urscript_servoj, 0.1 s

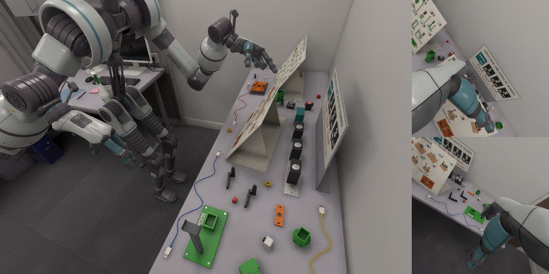R joints -17 42 59 144 67 -89 9, 346 -494 1061, 0 0 -100, 100 0 0, 119, tips 21 -14 152, 30 130 154, 6 130 155. L joints 44 14 -19 128 14 -88 113, 705 38 1134, 52 -78 -36, -65 -63 42, 86, tips 21 14 152, 22 -129 153, 8 -55 93. Torso joints 510. Base. Camera 814 -751 1483, -34 66 -67, 92 37 -11
servoj([-0.3052, 0.7333, 1.0232, 2.5074, 1.1647, -1.5456, 0.1653]) # right
rq_move(0) # right
set_thumb([0.021, -0.014, 0.152]) # right
set_index([0.030, 0.130, 0.154]) # right
set_middle([0.006, 0.130, 0.155]) # right
servoj([0.7593, 0.2403, -0.3378, 2.2371, 0.2396, -1.5399, 1.9734]) # left
rq_move(72) # left
set_thumb([0.021, 0.014, 0.152]) # left
set_index([0.022, -0.129, 0.153]) # left
set_middle([0.008, -0.055, 0.093]) # left
set_torso([0.510])
set_base([0.000, 0.000, 0.0000])

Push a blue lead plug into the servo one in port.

servoj([-0.2721, 0.7391, 0.9849, 2.4984, 1.1432, -1.5295, 0.1889]) # right
servoj([0.7613, 0.2401, -0.3374, 2.2374, 0.2401, -1.5410, 1.9733]) # left
rq_move(71) # left
set_thumb([0.021, 0.013, 0.152]) # left
set_index([0.023, -0.130, 0.153]) # left
set_middle([0.009, -0.055, 0.094]) # left
